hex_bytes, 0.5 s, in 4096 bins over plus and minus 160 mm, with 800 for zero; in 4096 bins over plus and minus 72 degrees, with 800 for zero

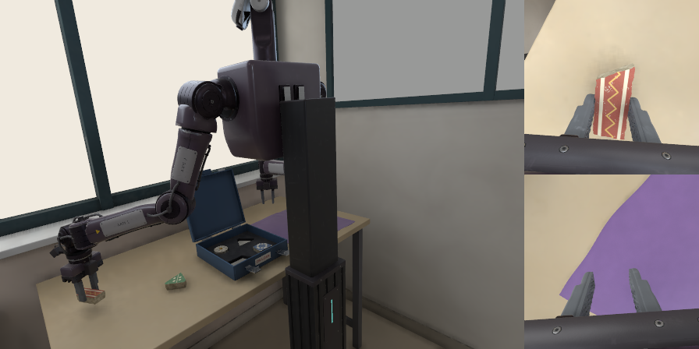R -4 504 1488, 0 100 0, 100 0 -6, 41. L -602 550 827, 0 100 1, 28 -1 96, 38. Base. Camera 612, -2 23 97, 100 7 0

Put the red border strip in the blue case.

801804800800800800A1046AB1760E7FF805A84C6D800800800
